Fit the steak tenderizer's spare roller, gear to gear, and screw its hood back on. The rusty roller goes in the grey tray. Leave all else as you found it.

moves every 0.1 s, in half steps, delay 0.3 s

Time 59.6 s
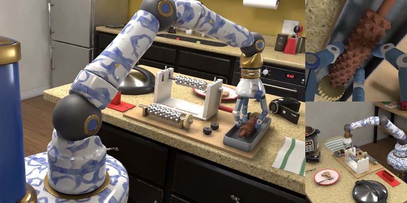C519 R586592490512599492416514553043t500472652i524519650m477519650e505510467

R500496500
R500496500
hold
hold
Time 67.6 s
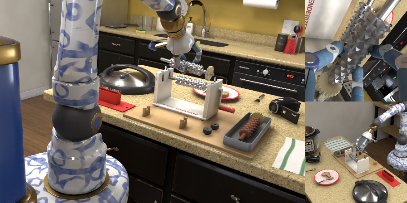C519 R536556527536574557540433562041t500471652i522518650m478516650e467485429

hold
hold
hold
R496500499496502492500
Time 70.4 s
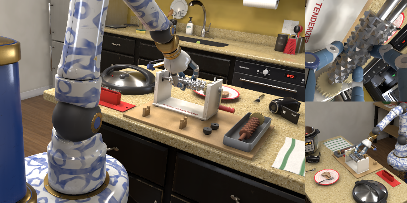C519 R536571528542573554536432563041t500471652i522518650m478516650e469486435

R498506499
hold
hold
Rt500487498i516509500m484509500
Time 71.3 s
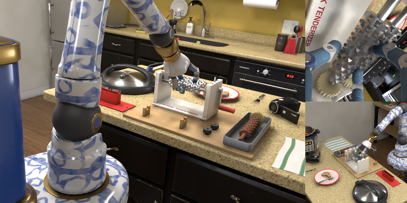C519 R536573528542573554536432563065t500460650i533525650m466522650e469486436

Rt500508500i498495498m502496498
Rt500507500
Rt500504499
Ri500499499
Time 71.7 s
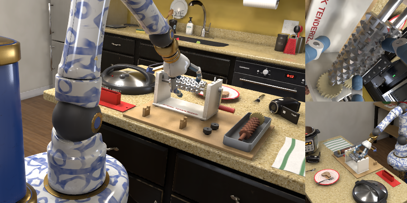C519 R536573528542573554536432563074t500454648i538524648m462523648e469486436

Ri499498499
Ri499498498
Ri499498498
Ri499498499
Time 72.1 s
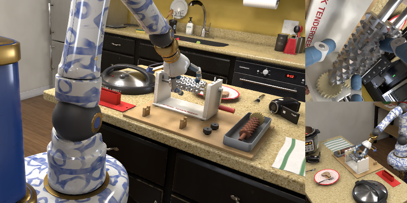C519 R536573528542573554536432563069t500460647i538522647m463522647e469486436

Ri500498501
Ri500499502
Ri501499503
Ri501500503
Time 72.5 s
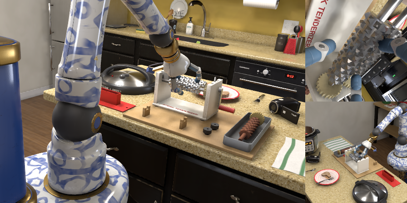C519 R536573528542573554536432563068t500460647i537521645m463522647e469486436

hold
Ri500499500
Ri499499498
R491484489499500502500t500494500i502501497m497501499
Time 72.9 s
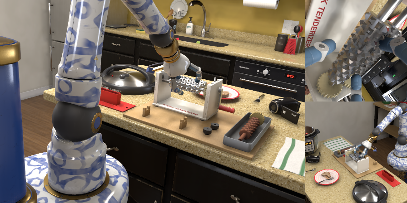C519 R536573528542573554536432563069t500460647i538522649m463522647e469486436

R473458468495500504500t500493500i503502497m497502499
R448440458490500508500m497502500
R430438465485500512500i502501500
R413450486478500514500
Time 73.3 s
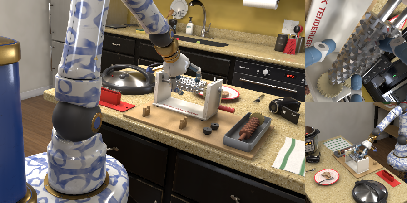C519 R534571527541573554537432564071t500457647i538522647m462522647e467485431

R402464507476500518500
R395482524476500518500
R396498534476500518500
R397508542476498518500
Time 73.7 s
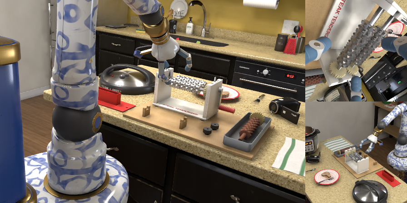C519 R518560521535582545542444571078t500453647i541524646m459524647e463485422

R401516547478498519500
R403524548479500517500
R405530549479500517500
R409536550479500517500
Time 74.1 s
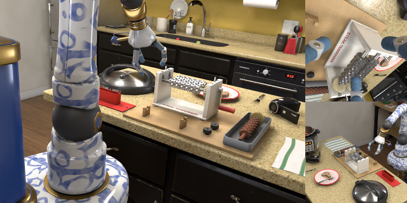C519 R496560528523592530547462579078t500453647i541524646m459524647e464485433

R415546549478500519500
R421558546479498517500e494532592
R437568540480498516500e493536587
R455568528484500513500
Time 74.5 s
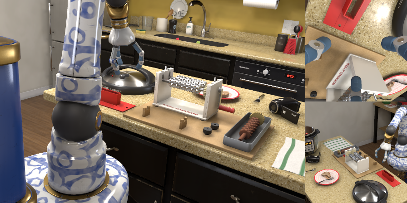C519 R475567538511598515551482584078t500453647i541524646m459524647e465490452

R476562515492500509500
R489542505
R497518501
hold
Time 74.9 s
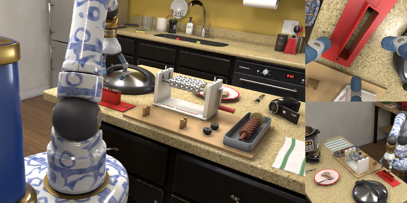C519 R463581545501600501552499585078t500453647i541524646m459524647e464496467

hold
R504518498499500502500
R505536496
R504540498499502502500
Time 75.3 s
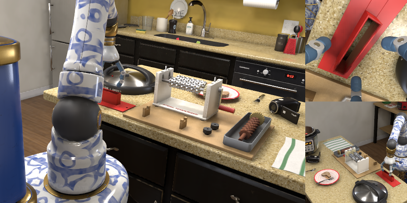C519 R462585545500600501552499585078t500453647i541524646m459524647e464497467

R501532498
R500524500500500500500
R500518500
R500510500
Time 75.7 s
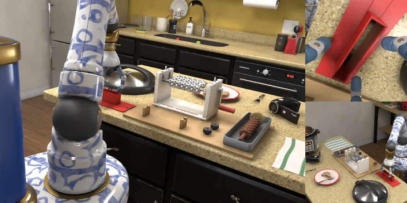C519 R463591545499600500553501585078t500453647i541524646m459524647e465498470

hold
hold
hold
Rt500521500i485491501m516491500
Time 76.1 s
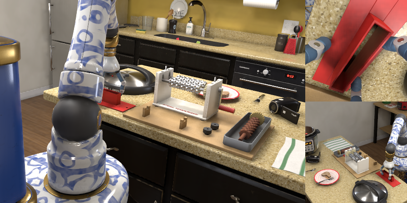C519 R463595545499600500552500585078t500453647i541524646m459524647e465499471

Rt500514505
Rt500514504i485491500m516491500
Rt500517501i490494499m508495499
Rt500523496i488493497
Rt500520496i495497499
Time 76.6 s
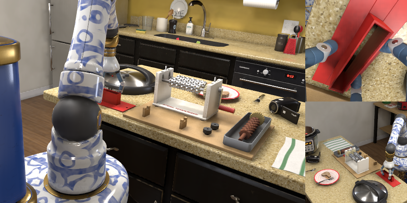C519 R463595545499600500552500585051t500467649i530517648m471517647e465499471

Rt500525492m502498500
Rt500527490i497493498m503494499
Rt500529486i497489497m504490498
Rt500532481i497482495m505483496
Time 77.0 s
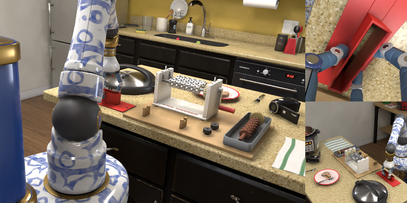C519 R463595545499600500552500585036t500480650i523517647m476517647e465499470

Rt500535477i496478494m506477494
Ri493476493m509475493
R500496500
R501478498
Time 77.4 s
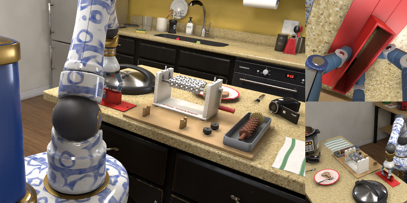C519 R463595545499600500552500585035t500486650i523520647m476520647e465499471

R501456498
R506434494
R511418491
R523406484
R534404477
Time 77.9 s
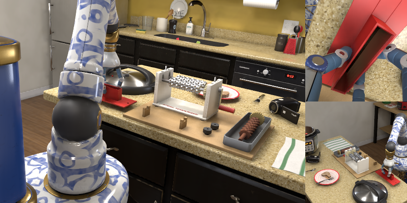C519 R463586544499600500552500585034t500486650i523520647m477520647e465497467

R549412470
R560420468
R574430468498502499500
R585440470
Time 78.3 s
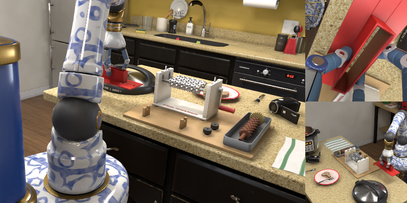C519 R470567540499600500552500585034t500486650i523520647m477520647e466493459

R591452474
R596460478
R600470483
R603476489
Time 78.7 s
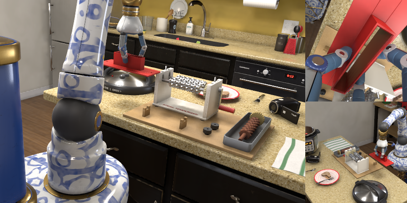C519 R487554533499600500553500585034t500486650i523520647m477520647e470491454

R604482495
R604488499498502499500
R607494506
R603502511
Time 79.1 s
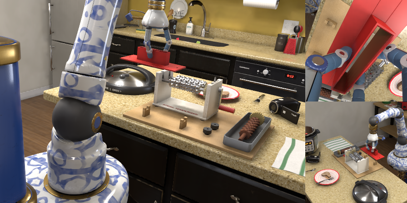C519 R509548531499600500553500585034t500486650i523520647m477520647e477493457

R590508512
R573514513
R550520512
R531524508
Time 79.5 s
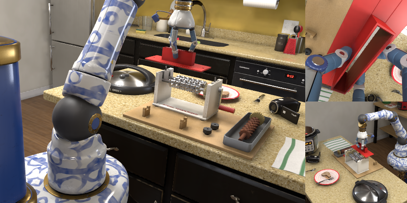C519 R531548533499600499553501585034t500486650i523520647m477520647e488501466

R512514503
hold
hold
hold
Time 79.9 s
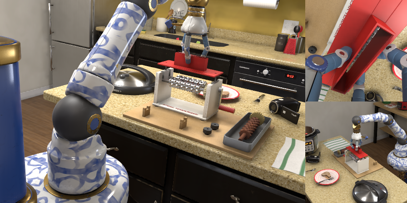C519 R539553534499600499553501584034t500486650i523520647m477520647e493505470

R500502500501500498500
R498504499
R497506498
R498508499
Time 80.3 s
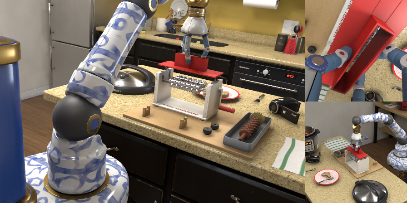C519 R539553534500600500554500584034t500486650i523520647m477520647e492504469

R500510500
R500510500
R500510500
R500510500
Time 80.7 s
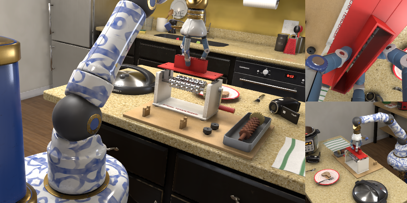C519 R538555534500600500554500584034t500486650i523520647m477520647e492504469

R500510500
R500510500
R498510499
R498510499
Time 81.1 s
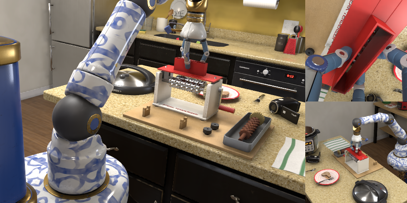C519 R538557534500600500554500584034t500486650i523520647m477520647e491504468

hold
R500498500
hold
hold
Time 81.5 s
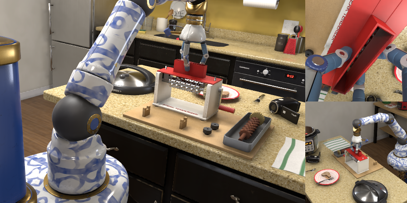C519 R538559534500600500554500584034t500486650i523520647m477520647e491503468

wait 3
Rt500494499i508505500m494504500
Rt500488497i516509500m483510500
Rt500488496i517510500m482510500
Rt500488496i518510500m482510500
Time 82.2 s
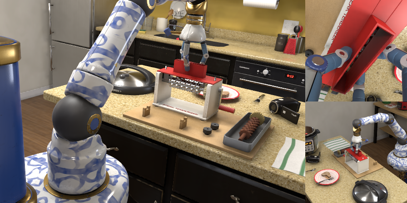C519 R538559534500600500554500584035t500485650i524520647m476520647e491503468

R503500499t500484499i510503499m491502499
Rt500490501i504497500m497497499
R500500500t500496502i499495500m501495500
Rt500502501i498496500m501496500
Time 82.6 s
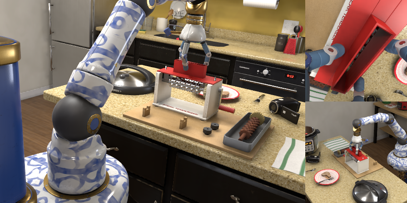C519 R538559534500600500554500584075t500469645i543531647m457530647e491503468

Ri498497500
hold
hold
R498462499500496500500t500490500i496497500m505497500
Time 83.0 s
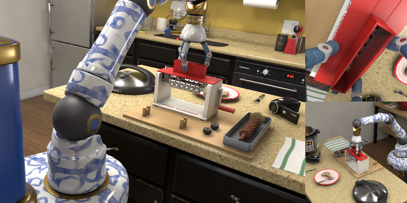C519 R538559534500600500554500584073t500466647i542525647m457525647e491503468

R501424496503488499500
R507410483500476500500
R516418465500468500500
R530448443499464502500
R539484423499462502500
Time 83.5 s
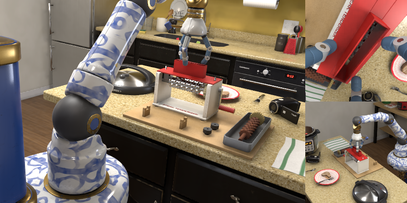C519 R538548534501600501548499588073t500457647i539523647m461523647e493504468

R542522420498462499500
R538548425498462499500
R532564435498462499500
R530574441498462499500
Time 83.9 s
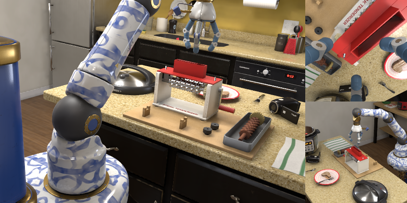C519 R545540521500600501523499597072t500456647i539522647m462522647e493499459

R528580444500462500500
R526580450499462502500
R525586454498462499500
R522588459498462499500
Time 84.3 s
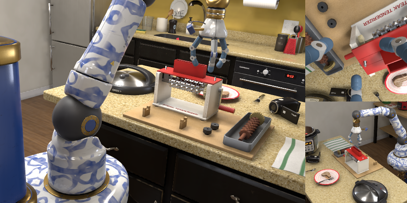C519 R552555507501600501495499600072t500456647i538522647m462522647e492495450

R517586463500464500500
R515582469500466500500
R512568479498478499500
R506552487498490499500
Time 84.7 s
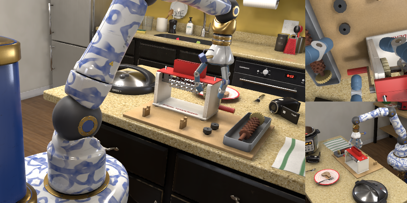C519 R557574497500600501467499594072t500456647i538522647m462522647e495495448

R503530495500496500500
hold
R500500500
hold
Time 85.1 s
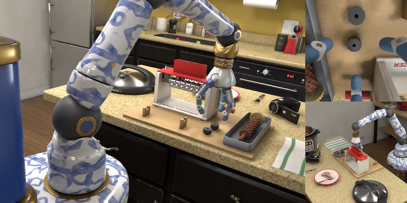C519 R559587493500600500454500589072t500456647i538522647m462522647e498496448

R500502500t500503500i497499500m503498500
R500520500t500509500i493496500m508495500
R502540501498500499500t500512500i489494500m510494500
R503540499t500505499i494496499m506496498
R500528500t500517495i479487493m521487492
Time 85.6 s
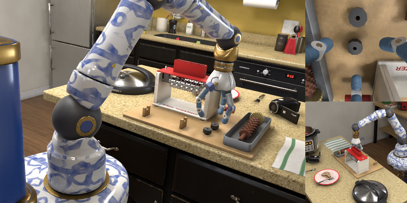C519 R559588493500600501454499589070t500457647i537522647m463522647e498497448

R498514499t500503500i497498500m502498500
Rt500510498i489494497m511494497
R500500500t500495502i507504503m493505503
Rt500496501
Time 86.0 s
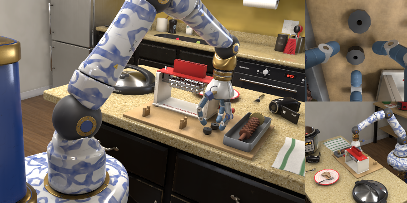C519 R559596493500600500454500589037t500472645i523513644m478512644e500498450

Rt500499501i502501502m498501502
Rt500503501i497499501
Ri496498500
Rt500504500i496498500m503498500
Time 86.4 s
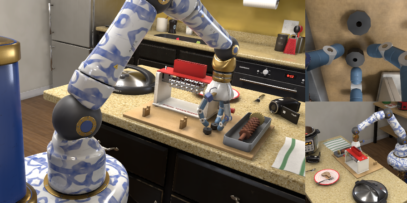C519 R559596493500600500454500589043t500470646i525515646m475515646e500498450

Rt500505500i496497500m503498500
Rt500505500i496497500m503498500
Rt500505500i496497500m503498500
Rt500505500i496498500m503498500
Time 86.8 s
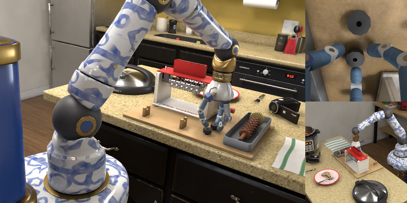C519 R559596493500600500454500589034t500475647i521512647m478513646e500498450

Rt500505500i496498500m503498500
Rt500501500i495498500m501499500
Rt500503498i496497497m504498498
Rt500508496i490494494m511494495
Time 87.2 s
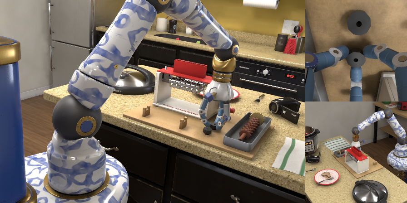C519 R559596493500600500454500589024t500481647i517510647m481511646e500498450

Rt500510495i489493493m512494494
Rt500509496i490494495
hold
hold
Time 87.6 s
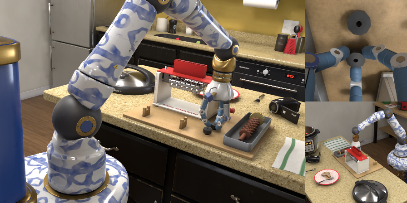C519 R559596493500600500454500589022t500482646i515509646m482510646e500498450

R498480499500502500500
R496458499501504498500
R482438498501508498500
R471426497500512500500
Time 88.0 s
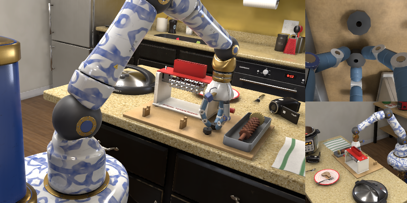C519 R559596493500600500454500589021t500482646i516508646m482510646e500498449

R457418496499514502500i489495494m511493494
R446414498499514502500t500510496i487494494m513492494
R438416507500514500500t500511495i485493492m515491492
R435420514500514500500t500512495i485492492
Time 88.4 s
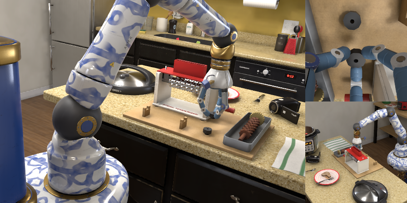C519 R555582493501600500460500592021t500482646i516508646m482510646e491493445

R434424523499514502500m516491492
R435428533499514502500
R436432546500514500500
R441436557502514501500
